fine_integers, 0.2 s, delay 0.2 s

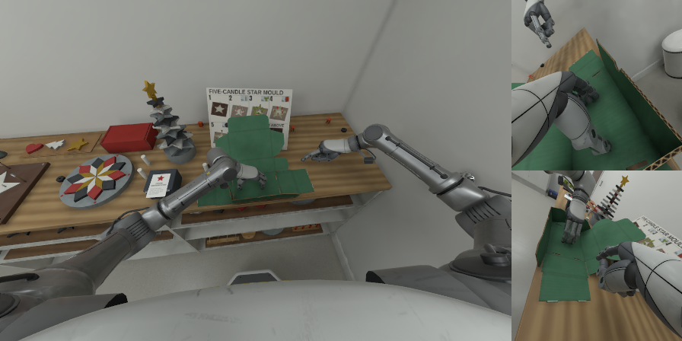R 574 -318 106, 2 22 -98, 40 89 21, 0, tips 27 86 102, 31 121 130, 5 43 72, -11 39 69. L 529 -16 18, 2 -1 -100, -10 99 -1, 83, tips 11 -1 134, 25 -101 136, 7 -100 135, -11 -102 131. Base. Head -4 53. Camera 124 -7 692, 59 -4 -80, -8 -100 0
57398,-31786,10650,-6372,-30336,-3390,0,2741,8645,10172,3133,12145,12981,528,4264,7169,-1137,3892,6866,52864,-1598,1772,-1565,31207,-176,8261,1053,-129,13374,2480,-10055,13552,678,-9965,13508,-1107,-10177,13112,0,0,0,-756,9317

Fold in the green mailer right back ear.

58953,-31339,7500,-7296,-29138,-4073,0,2691,8551,10229,3113,11899,13109,546,4254,7012,-1077,4045,6339,52858,-1422,401,-1641,31336,24,8525,1145,-405,13421,2484,-10034,13555,478,-11066,13706,-1109,-10164,13113,-1,-2,2,-738,9308
